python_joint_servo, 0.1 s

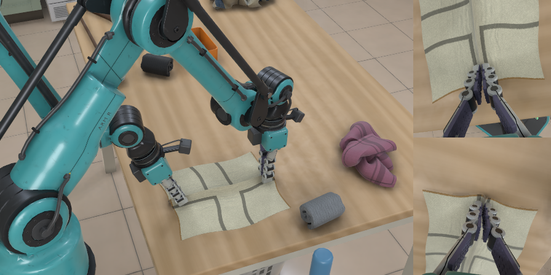R joints 23 49 144 0 90 20, 542 -400 19, 0 0 -100, -69 -72 0, 2. L joints -51 43 160 -3 67 8, 388 -249 21, 28 -27 -92, -70 -72 0, 2. Torso joints 181. Camera -363 -686 937, 68 33 -65, 43 -90 -1
right.servo_j([0.407, 0.847, 2.520, -0.001, 1.569, 0.357])
right.gripper.move(0.002)
left.servo_j([-0.895, 0.759, 2.791, -0.050, 1.170, 0.137])
left.gripper.move(0.002)
torso.move(0.181)

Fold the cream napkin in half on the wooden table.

right.servo_j([0.407, 0.853, 2.523, 0.000, 1.571, 0.357])
right.gripper.move(0.005)
left.servo_j([-0.898, 0.760, 2.792, -0.057, 1.172, 0.140])
left.gripper.move(0.005)
